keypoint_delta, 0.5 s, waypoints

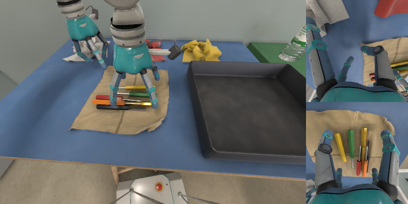R -43 227 226, 0 100 -1, -76 -1 -65, 126, tips 0 -73 123, 73 0 123, 0 73 123, -73 0 123. L -201 231 388, 9 100 1, 83 -8 55, 28, tips 0 21 123, 96 0 109, 0 -21 123, -96 0 109. Base. Head -9 52. Camera 278, 0 79 62, 100 0 0

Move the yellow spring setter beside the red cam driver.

R504501505475499482525501523t500518500i477500500m500477500r523500500 L500500500496500497504500502t500500500i499500500m500500500r500500500 B500500500
